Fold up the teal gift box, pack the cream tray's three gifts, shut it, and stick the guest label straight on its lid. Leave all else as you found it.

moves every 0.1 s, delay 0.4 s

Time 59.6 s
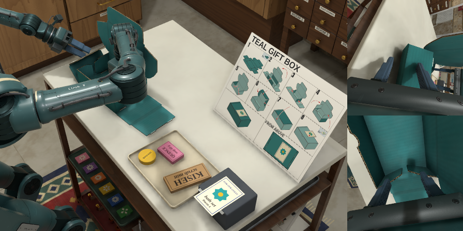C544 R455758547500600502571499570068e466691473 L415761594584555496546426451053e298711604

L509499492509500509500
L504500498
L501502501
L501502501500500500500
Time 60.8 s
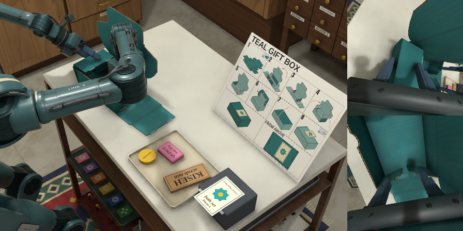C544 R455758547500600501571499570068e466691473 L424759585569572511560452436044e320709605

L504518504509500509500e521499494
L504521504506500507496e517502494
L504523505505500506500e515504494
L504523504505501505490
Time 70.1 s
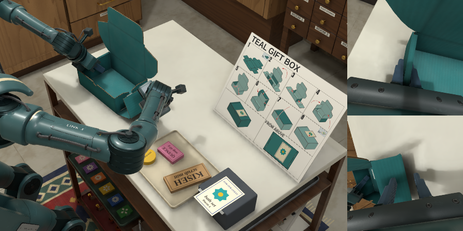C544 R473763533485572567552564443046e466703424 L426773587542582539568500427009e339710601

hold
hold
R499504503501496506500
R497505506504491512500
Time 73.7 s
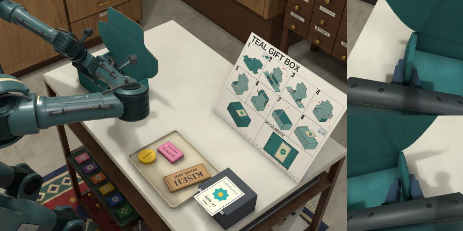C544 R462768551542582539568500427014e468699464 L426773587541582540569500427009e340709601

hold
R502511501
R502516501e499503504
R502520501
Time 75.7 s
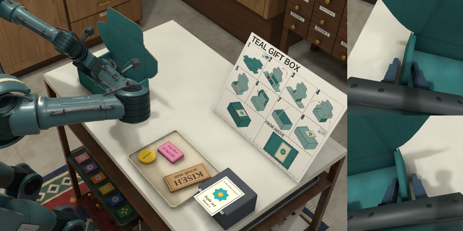C544 R462770550541583539569500427031e469698463 L427772588541582539569500427030e340707601

R525493448494506509537 L454478510497497503500
R526503442493506510500 L446489511497497504500
R527504442493506510500 L445492511497497504500
R527505442493506510500e490500451 L445493511496497504500e446493503
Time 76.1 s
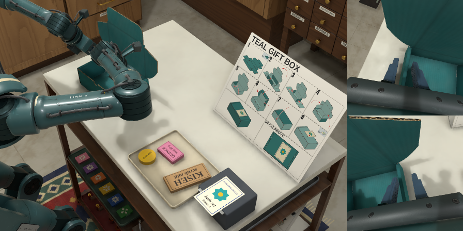C544 R466749543539585536566501425040e470688451 L422750589541583538569499428030e332697605

R527505442493506510500 L444493512496497504500e444492497
R526505443493506510500 L444494512496497504500e443495492
R527504442493507510500 L446494511497497504500
R527505442493507509500 L454496509497498503500
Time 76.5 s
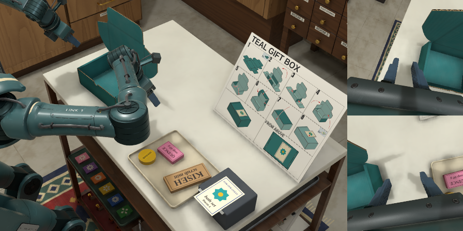C544 R477750519529593524559502419073e468688429 L400745593535586536572500431030e310694607

R527505442493506509500 L466496507498499502500
R527505443493506510500 L481498504499499502500
R526504444493506510500 L493500502
R522504453494505508500
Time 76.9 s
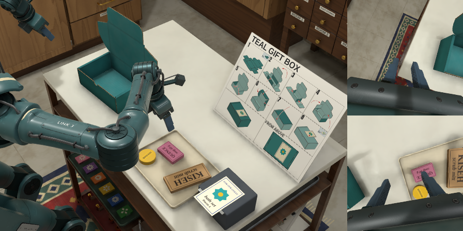C544 R489751494517598513551503414073e462690413 L377742598529590533575500434030e287692603

R516503465496504505500
R509501482497502502500
R503501494
hold
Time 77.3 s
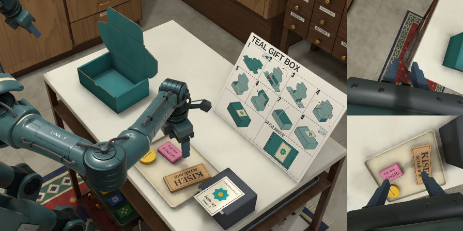C544 R500753471503600503544501410073e458692405 L370741599528591532575500434030e282692601

R500500500500500500500
hold
hold
hold
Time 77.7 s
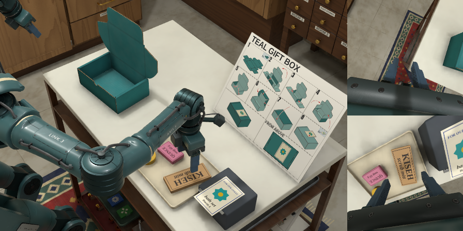C544 R503754464500600500541500409073e457692404 L370741599527591532576500435030e282692601

hold
hold
L499500500
R499500500
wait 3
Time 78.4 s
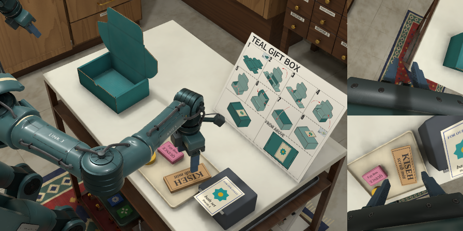C544 R503753464500600500541500409073e457692404 L370741599527591532576500435030e282692601

R500516499
R500532498
R500540498
R500538499
R499529500
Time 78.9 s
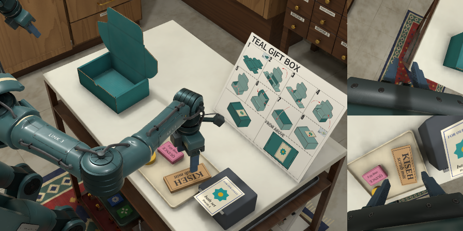C544 R503754464500600500541500409073e457693404 L370741599527591532576500435030e282692601

R500519500
R500509500
R500503500
hold
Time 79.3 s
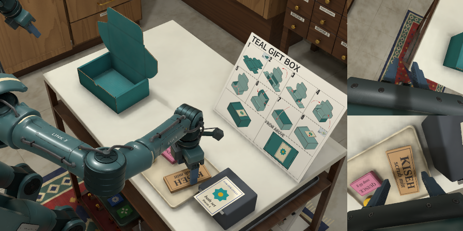C544 R503770463500600499541500409073e458695406 L370741599527591532576500435030e282692601

R500500500500500500473
hold
hold
hold
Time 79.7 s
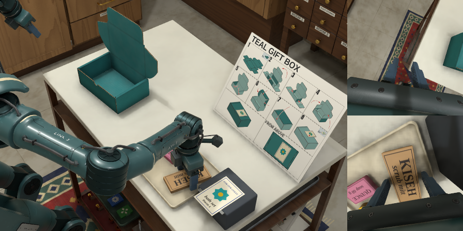C544 R503773463500600500541500409073e459695407 L370741599527591532576500435030e282692601

hold
hold
hold
hold
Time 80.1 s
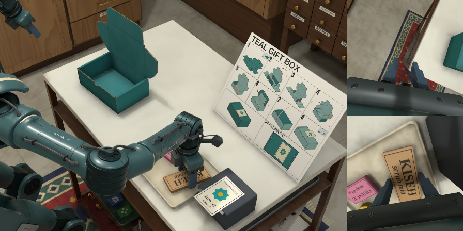C544 R503773463500600500541500409057e459695407 L370741599527591532576500435030e282692601

R500474500500503500500
R499449502500506500500
R494440510500510500500
R487449520500514500500
R478467535500517500500
R470486546500517501500e513490523 Le500500499
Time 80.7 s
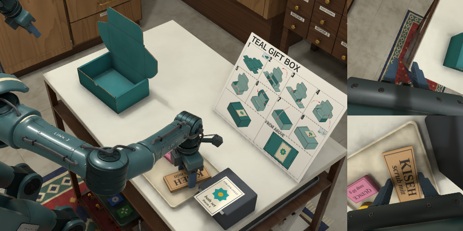C544 R503766463500600500539500408057e457694405 L370741599527591532576500435030e282692601

R467498552499517501500e516489530 L500500500
R467500553500517500500e516491534
R465502554500517500500e515494537 Le500498501
R465501554501517500500e514493541
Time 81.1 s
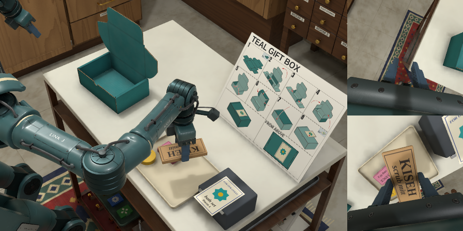C544 R496749474500600500519500402057e460691409 L370741599527591532576500435030e282692601

R466501553501517500500
R466501553501517500500
R467501552500517500500
R467502552500518500500e503494554
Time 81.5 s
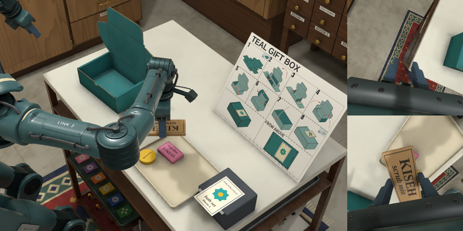C544 R482749496500600499494499400057e467687425 L370741599527591532576500435030e282692601

R466501553501518500500
R466500553501517500500
R466501552501517500500
R466502553501517500500
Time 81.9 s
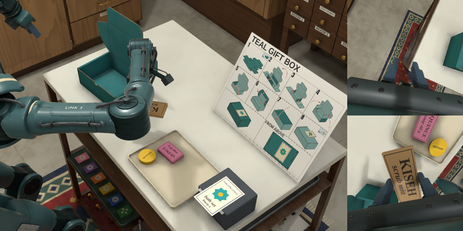C544 R467749518500600499470499405057e470685447 L370741599527591532576500435030e282692601

R466502553500517500500e482500556 L500500500
R467501552500517500500e478498553
R473500544501514500500e478499545
R480501532501510500500
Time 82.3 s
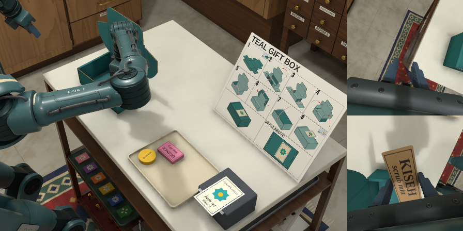C544 R453750541500600500447500415057e467685470 L370741599527591532576501435030e282693601

R490501517501506500500
R496500506
hold
hold
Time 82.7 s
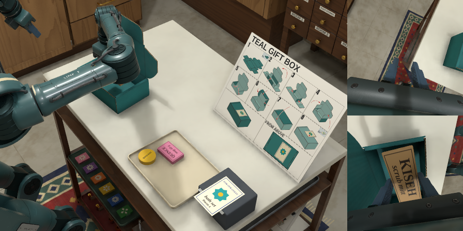C544 R440750561500600499429499429057e458685490 L370741599527591532576500435030e282692601

R500518500
R500537501
R500547500
R500544500
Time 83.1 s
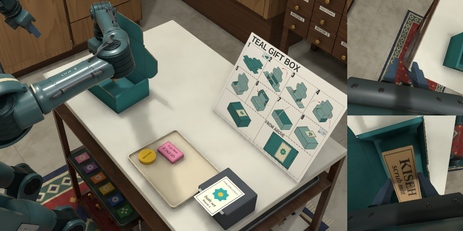C544 R438750563500600500427500432057e457685491 L370741599527591532576500435030e282692601

R500534500e497516505
R500521500
R500509500
R500503499500500500511
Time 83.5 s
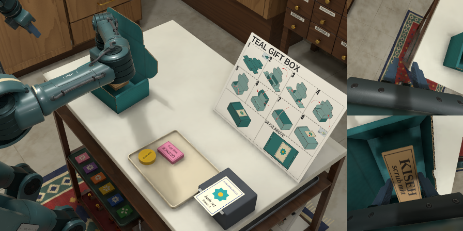C544 R438765564499600500427499432057e456695493 L370741599527591532576500435030e282692601

R500500500
hold
hold
hold
